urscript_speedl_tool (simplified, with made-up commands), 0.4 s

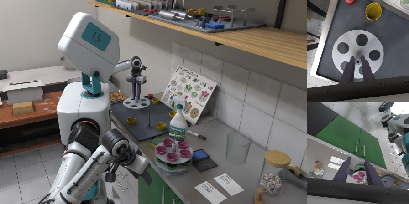R -26 666 751, 29 87 41, -81 0 59, 44. L -103 785 1696, 0 100 0, 89 0 -46, 20. Base. Camera 878, 1 43 90, 100 -2 0

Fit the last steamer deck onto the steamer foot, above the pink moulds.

right: speedl(in_tool([0.000, 0.000, 0.000, 0.00, 0.00, 0.00]), a=5)
right: rq_move(168)
left: speedl(in_tool([-0.158, 0.072, -0.096, 0.00, -0.04, -0.71]), a=5)
left: rq_move(231)
set_base([0.000, 0.000, 0.000])
